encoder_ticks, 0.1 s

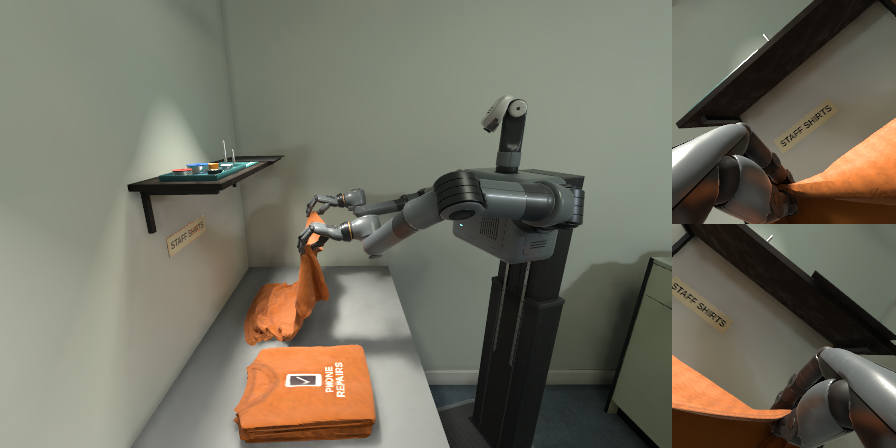R joints -24 66 13 111 -4 -22 73, 560 -527 357, 66 -16 -73, 71 -18 68, 0, tips 16 40 124, 24 53 125, 6 51 126, -13 48 121. L joints 102 25 -113 92 7 -62 128, 654 -157 350, 65 -18 -74, -71 18 -68, 0, tips 16 -38 124, 24 -52 125, 6 -53 126, -13 -47 121. Torso joints 761. Base. Camera 808 785 722, -26 -92 -29, -96 27 -2
1772,2797,2195,3311,2001,1797,2883,0,16,40,124,24,53,125,6,51,126,-13,48,121,3203,2327,767,3091,2130,1338,3500,0,16,-38,124,24,-52,125,6,-53,126,-13,-47,121,761,0,0,2048

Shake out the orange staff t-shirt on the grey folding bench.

1762,2805,2199,3315,1999,1797,2894,0,20,69,110,23,37,118,6,40,121,-13,48,121,3208,2333,768,3100,2142,1339,3491,0,21,-69,110,23,-33,117,6,-43,121,-12,-47,121,761,0,0,2048
